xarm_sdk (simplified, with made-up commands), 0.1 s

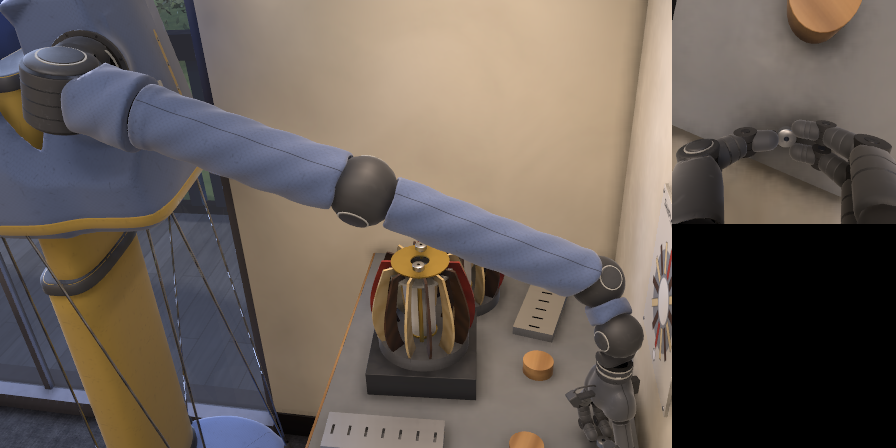R 1032 -358 18, 0 0 -100, -33 94 0, 13, tips 0 -18 157, 15 18 160, -15 18 160. Base. Camera 779 -1311 1071, -19 84 -51, 98 16 -10
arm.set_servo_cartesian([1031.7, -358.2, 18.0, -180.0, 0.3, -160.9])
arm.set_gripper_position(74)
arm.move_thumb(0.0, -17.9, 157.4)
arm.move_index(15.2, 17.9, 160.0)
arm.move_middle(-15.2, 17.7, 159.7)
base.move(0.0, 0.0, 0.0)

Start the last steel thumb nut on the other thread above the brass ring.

arm.set_servo_cartesian([1030.9, -358.4, 29.1, -180.0, 0.2, -160.9])
arm.set_gripper_position(0)
arm.move_thumb(0.0, -3.0, 148.2)
arm.move_index(15.2, 2.2, 151.6)
arm.move_middle(-15.2, 3.5, 151.9)
